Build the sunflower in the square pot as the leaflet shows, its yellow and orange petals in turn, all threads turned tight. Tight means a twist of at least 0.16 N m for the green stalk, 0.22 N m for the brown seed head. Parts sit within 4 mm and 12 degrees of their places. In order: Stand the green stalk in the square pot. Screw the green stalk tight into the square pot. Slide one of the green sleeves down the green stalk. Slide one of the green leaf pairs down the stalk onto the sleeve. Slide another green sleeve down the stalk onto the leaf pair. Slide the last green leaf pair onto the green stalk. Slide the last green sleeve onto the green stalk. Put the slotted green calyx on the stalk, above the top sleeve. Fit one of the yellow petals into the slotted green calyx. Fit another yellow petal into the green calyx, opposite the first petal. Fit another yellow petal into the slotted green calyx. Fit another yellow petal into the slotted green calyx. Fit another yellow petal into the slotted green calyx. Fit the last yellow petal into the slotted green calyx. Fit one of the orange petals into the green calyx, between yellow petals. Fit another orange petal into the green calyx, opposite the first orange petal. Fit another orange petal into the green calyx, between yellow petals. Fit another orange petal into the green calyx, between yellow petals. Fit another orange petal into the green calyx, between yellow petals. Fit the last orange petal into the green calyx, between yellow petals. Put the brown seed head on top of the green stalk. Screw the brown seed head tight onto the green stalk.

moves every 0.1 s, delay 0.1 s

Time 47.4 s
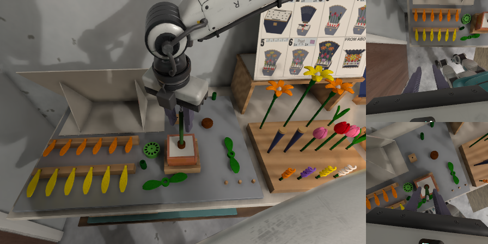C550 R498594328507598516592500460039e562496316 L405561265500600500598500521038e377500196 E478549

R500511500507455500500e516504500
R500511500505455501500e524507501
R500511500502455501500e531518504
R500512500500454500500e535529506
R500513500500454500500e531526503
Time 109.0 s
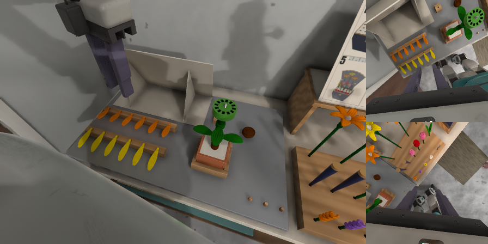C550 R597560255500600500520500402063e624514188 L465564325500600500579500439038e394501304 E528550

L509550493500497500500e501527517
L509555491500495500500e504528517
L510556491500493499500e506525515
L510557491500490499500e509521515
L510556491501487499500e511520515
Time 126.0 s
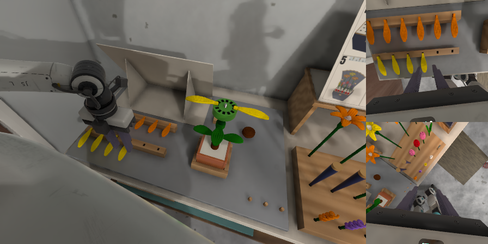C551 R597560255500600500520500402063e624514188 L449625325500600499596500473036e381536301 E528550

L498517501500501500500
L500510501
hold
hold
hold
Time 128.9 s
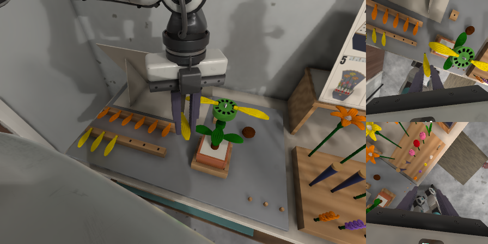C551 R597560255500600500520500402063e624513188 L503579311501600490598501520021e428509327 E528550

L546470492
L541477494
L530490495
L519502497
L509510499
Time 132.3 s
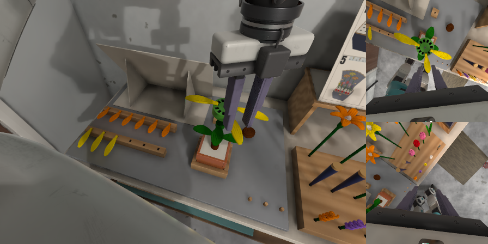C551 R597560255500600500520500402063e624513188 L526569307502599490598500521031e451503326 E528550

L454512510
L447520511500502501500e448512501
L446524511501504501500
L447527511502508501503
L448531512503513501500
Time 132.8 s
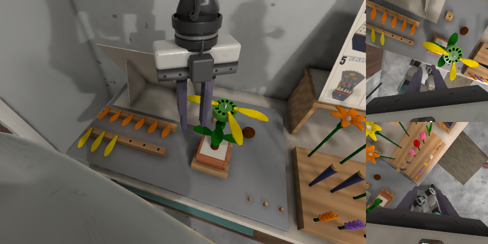C551 R597561255500600500520500402063e624514188 L502576312502600491598500518031e426509327 E528550

L449533513504518501505
L451535513504522501500
L453535513504522500500
L453535513504518500500
L452535514503512500500
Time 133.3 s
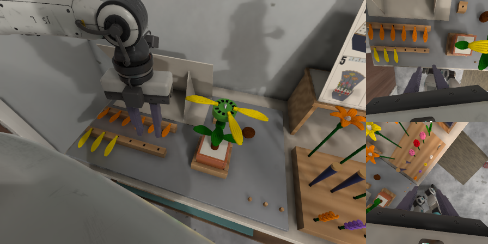C551 R597561255500600500520500402063e624514188 L477593318500600496599500488036e400524319 E528550

L452534514502508500500
L452533514501505500500
L452533515
L454534514
L459535512501501501500
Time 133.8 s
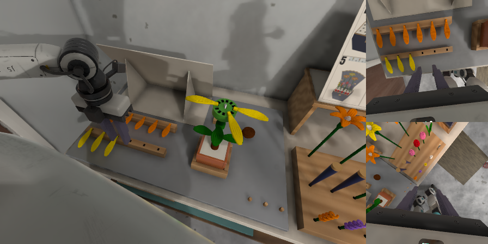C551 R597561255500600500520500402063e624514188 L449614326501600500596499471036e379536299 E528550

L470533509
L483529505
L493522502
L498516500
L500510500
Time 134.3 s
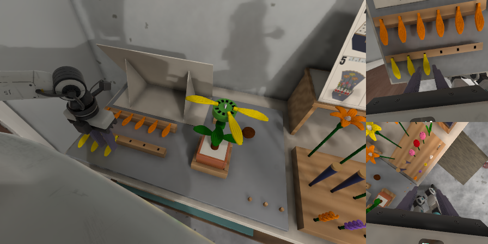C551 R597561255500600500520500402063e624514188 L435630330500600500595500470036e375538292 E528550

hold
hold
hold
L500500500500500500464
hold
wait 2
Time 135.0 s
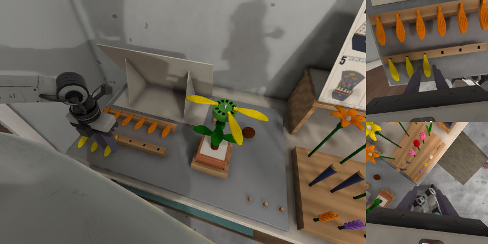C551 R597561255500600500520500402063e624514188 L435633330500600500595500470036e376538293 E528550

hold
hold
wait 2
L500491500
L502480501500502500500e498503494
L510469501500510500500
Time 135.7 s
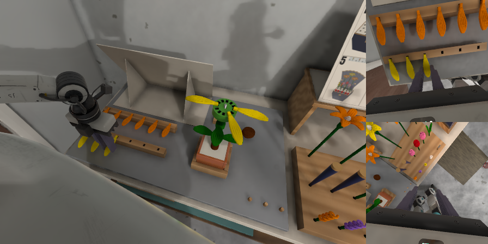C551 R597561255500600500520500402063e624514188 L435631330500600500595500470021e375538292 E528550

L519462501499519500500
L528458501498530501500
L536456502498538502500
L540455503498542502500e527481537
L541456503498543501500e530475536
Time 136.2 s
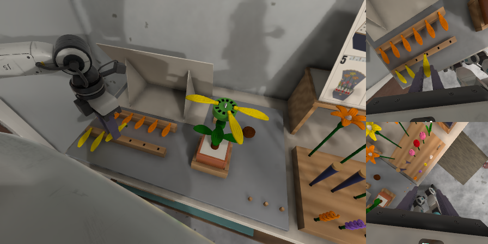C551 R597560255500600500520500402063e624513188 L446610331499600499574501432021e380535299 E528550

L541457504499544501500
L541458504499544502500
L542458504499544502500
L543459505500545501500
L543460506500545501500e541474519
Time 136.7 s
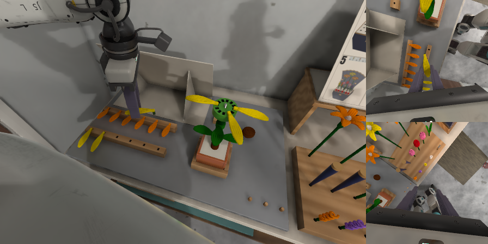C551 R597560255500600500520500402063e624513188 L469586333494600500499500400021e399522318 E528550

L544460506501544501500e543474515
L547462507501544501500e545477512
L549467507501543501500e547481510
L551474508501539501500e548485508
L553482508502535500500e548490506
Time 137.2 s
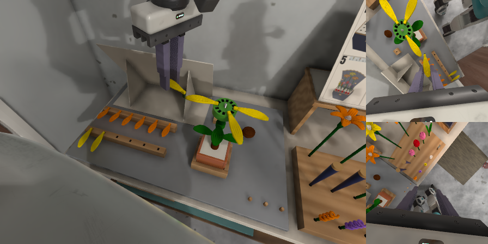C551 R597560255500600500520500402063e624513188 L494565337494600506425499434021e424509326 E528550

L552492509502529499500e546495504
L547502509501522499500
L534512507501514499500
L520518504501508499500
L508518502501504499500
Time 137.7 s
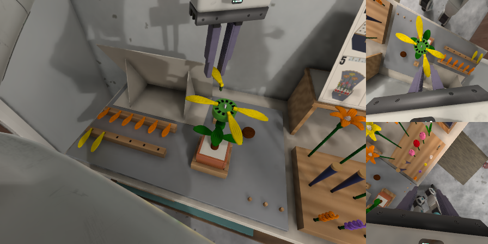C551 R597561255500600500520500402063e624514188 L519563341497600509403499476021e447507328 E528550

L502514501
L499509501
hold
hold
hold
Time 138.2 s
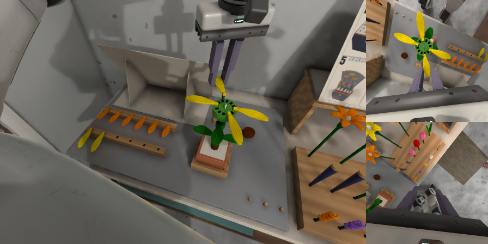C551 R597561255500600500520500402063e624514188 L521569341498599510402501480021e448510329 E528550

hold
L500501499500501500500
L501502498
L501504499500501500500
L500506500
L500507500
L500507500
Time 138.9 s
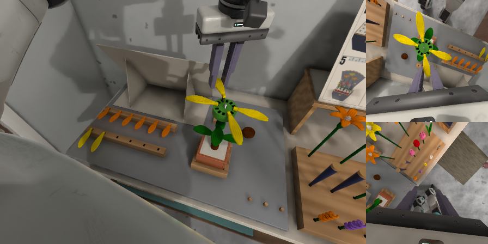C551 R597561255500600500520500402063e624514188 L522571341499599510402501481021e448511330 E528550

L500507500
L500505500
L500503500
hold
hold
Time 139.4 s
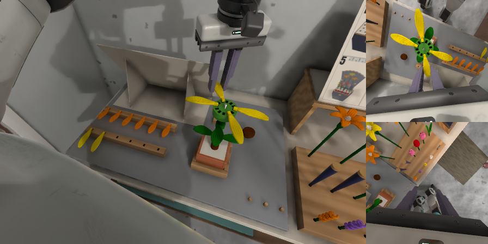C551 R597561255500600500520500402063e624514188 L522574341499599510402501481021e448513330 E528550

hold
L500499500500500500510
hold
hold
L500500500
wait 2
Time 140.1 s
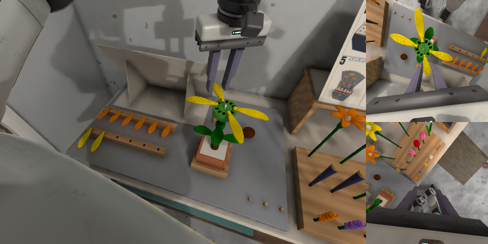C551 R597561255500600500520500402063e624514188 L522574341499599510402501481031e448513330 E528550

L499495500
L498485500500499500500
L490482499500493500500
L477488497499485500500
L462498496499475500500
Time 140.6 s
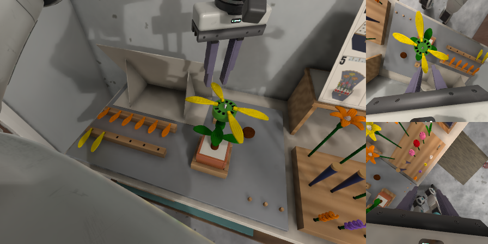C551 R597561255500600500520500402063e624514188 L520569341498599510403500477031e446510329 E528550

L450508496499466500500e456501497
L444517495498461500500e449505494
L442523493498459499500
L444528493498457499503
L446531494499456499500
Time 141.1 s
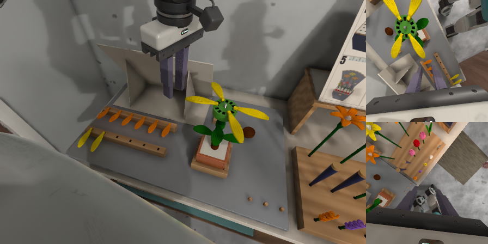C551 R597560255500600500520500402063e624514188 L490576337495600505441501419031e422513327 E528550

L447533494499456499500
L448535494499456499500
L449536495499456499505
L450536496500456499500
L450536496500457499506
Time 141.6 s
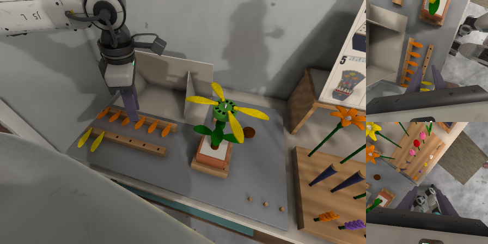C551 R597560255500600500520500402063e624514188 L462594334497600499521500402034e395526315 E528550

L450536497500458499500
L450535499501460499500
L449535501501462500500
L451535502501465500500e480513460
L455536503501470500500e485512466
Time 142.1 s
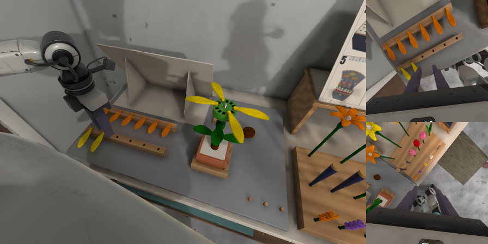C551 R597560255500600500520500402063e624514188 L434614334500600498583499444037e376537292 E528550

L466534504502478500500
L481531502501488500500
L492525501500495501500
L498518501
L500510500501500500500
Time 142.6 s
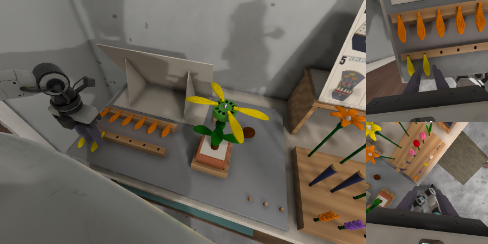C551 R597561255500600500520500402063e624514188 L422631335500600499595500470037e372540283 E528550

L500504499
hold
hold
hold
L500500501500500500463
hold
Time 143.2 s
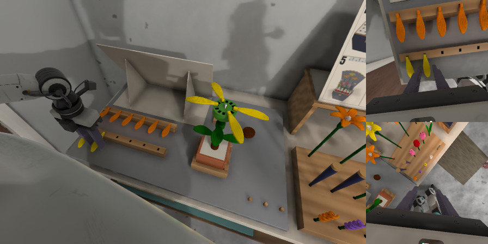C551 R597561255500600500520500402063e624514188 L422633334500600500595500470037e372540284 E528550

hold
hold
hold
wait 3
L501491500
L503481499500501500500
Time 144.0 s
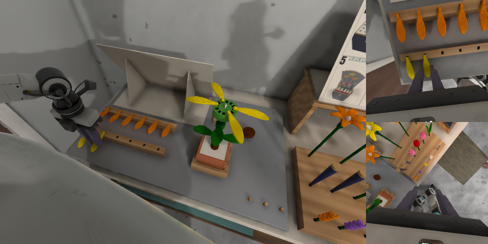C551 R597561255500600500520500402063e624514188 L422633335500600500595500470021e372540284 E528550

L512473496500504500500
L523469492499507501500
L534466489497510501500
L542464487497513501500
L546465485497514501500
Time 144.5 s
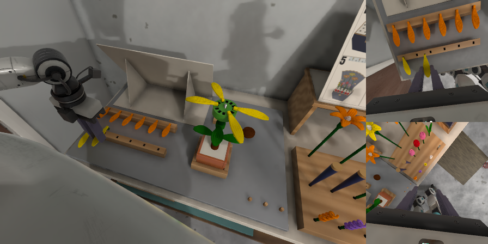C551 R597561255500600500520500402063e624514188 L431618332499600499592500461021e373539287 E528550

L547466485497514501500
L548467485497514501500
L548467485497514502500e534476542
L547466485497513502500e541471540
L546465485497512501500e543471534
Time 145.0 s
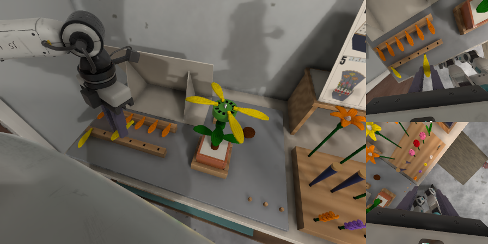C551 R597560255500600500520500402063e624514188 L457599324495600495578501438021e387530308 E528550

L545465485498510500500e542472527
L544464487499507500500
L545464490499504500500
L547466492
L549467493
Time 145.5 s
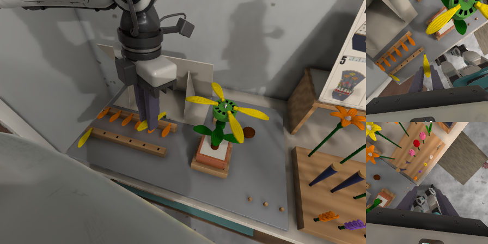C551 R597560255500600500520500402063e624513188 L481579316492599493567500426021e412514323 E528550

L550469494e550475505
L547475495e547479501
L542482495500501499500e541485499
L530495497
L518506498
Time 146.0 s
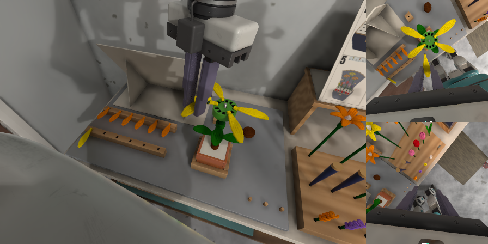C551 R597560255500600500520500402063e624513188 L507564313492599493567500425021e438502326 E528550

L508512500
L502513500
L500508500
hold
hold
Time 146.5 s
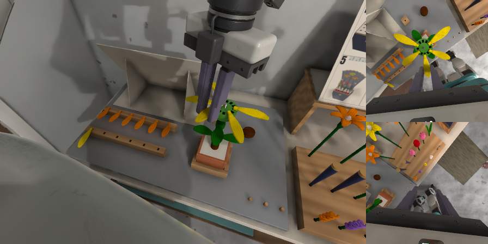C551 R597560255500600500520500402063e624513188 L512569312492599493566500425021e442504327 E528550

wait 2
L500502500
L500503501
L500505501
L500506500
L500507499
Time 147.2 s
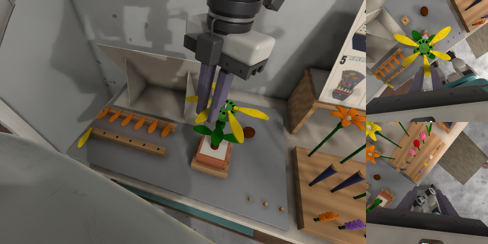C551 R597560255500600500520500402063e624514188 L512570313493599493566500425021e442504327 E528550

L500508500
L500507500
L500505500500499500500
hold
hold
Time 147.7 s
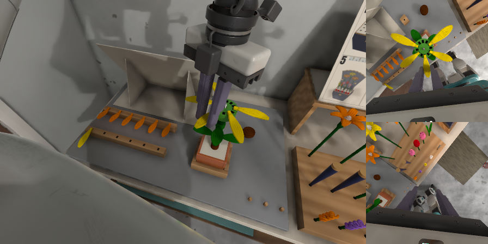C551 R597560255500600500520500402063e624514188 L512574313493599493567500426021e443506328 E528550

hold
L500500500500500500510
hold
hold
hold
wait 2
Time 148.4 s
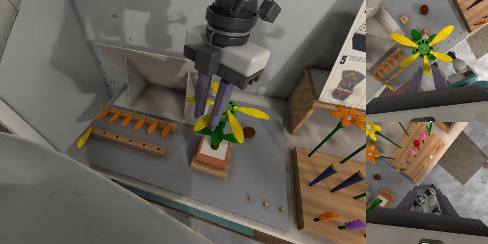C551 R597560255500600500520500402063e624514188 L512574313493599493567500426031e442506328 E528550

L499495500
L498485501
L490484503
L476492505
L461504508
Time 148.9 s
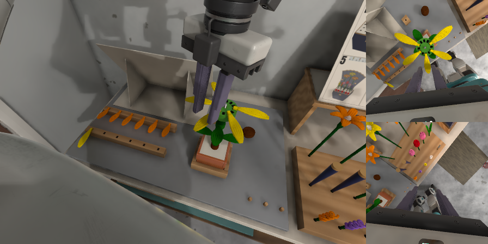C551 R597560255500600500520500402063e624514188 L510569313493599493567500426031e440504327 E528550

L450515510
L444522512500499500500e443519492
L442525512500497500500e441521486
L443526512501492500503
L443527513502485499500
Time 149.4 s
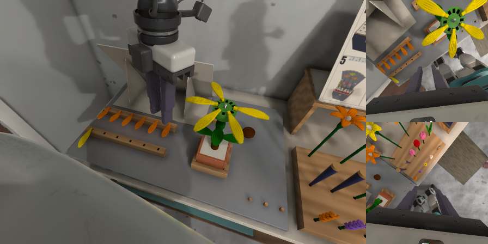C551 R597560255500600500520500402063e624514188 L483577319494600493569499427031e412513323 E528550

L444528514503481499506
L446530515503480499500
L447532516503482499500
L447533515503486500500
L447533515502490500500
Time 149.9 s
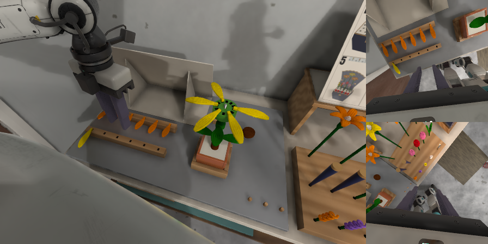C551 R597561255500600500520500402063e624514188 L453594326499600496588499453037e383531304 E528550

L447533516502493500500
L447534515502494501500e482518461
L448535515501495501500e486516466
L451536515501496500500e491512473
L454538513501496500500
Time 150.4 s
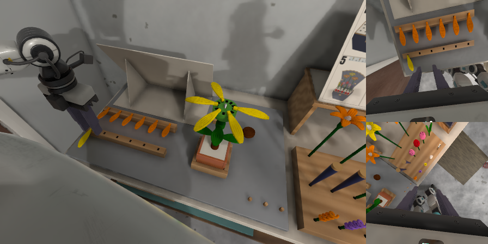C551 R597560255500600500520500402063e624514188 L425612334500600499594499466037e371542282 E528550

L464535510501497501500
L479531506501498501500
L491524504
L497517502
L500510501
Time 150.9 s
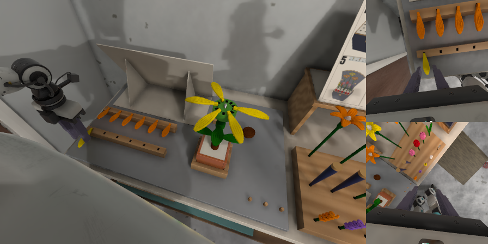C551 R597560255500600500520500402063e624514188 L409630338500600499595500470037e370543278 E528550

L500505500501500500500
hold
hold
hold
L500500500500500500463
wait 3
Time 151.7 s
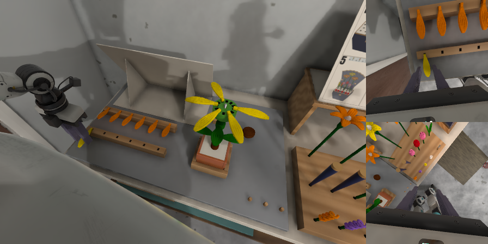C551 R597560255500600500520500402063e624514188 L408633338500600500595500470037e370542278 E528550

hold
hold
hold
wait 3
L501490500
L503480500500502500500
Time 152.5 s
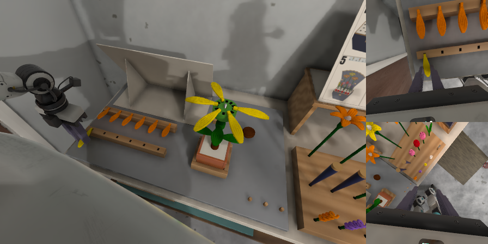C551 R597560255500600500520500402063e624514188 L408632338500600500595500470021e370542278 E528550

L514473498500512500500e500503499
L526469495499523500500e502503506
L538466493499532501500
L546465491499539501500
L550465490498543501500
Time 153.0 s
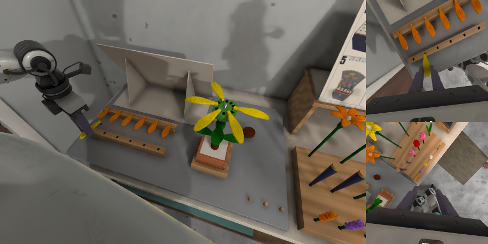C551 R597560255500600500520500402063e624513188 L422616336499600500577501436021e371542280 E528550

L551466491498544501500
L551468491499545501500
L552468492499545501500
L552467493499545501500
L552467495499545501500e535472539
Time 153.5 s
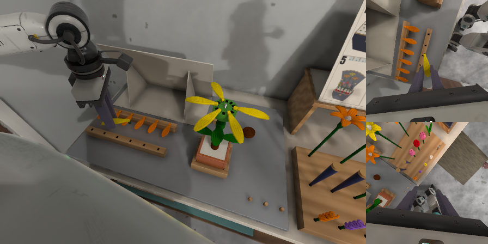C551 R597560255500600500520500402063e624513188 L450597332496600501503501400021e381533301 E528550

L552467498499544500500e540469535
L552466501500544500500e544470531
L552467505500544500500e545473526
L552468509501544500500
L554470510501545500500
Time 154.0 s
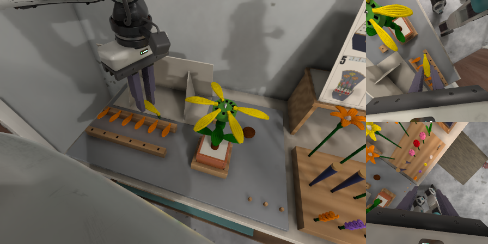C551 R597560255500600500520500402063e624513188 L478579332495600504427499432021e404518320 E528550

L556474508501545500500
L558478506502545500500e550486512
L559481504502546499500e550488508
L561485502502546499500e550492505
L561488501502546499500e550495502
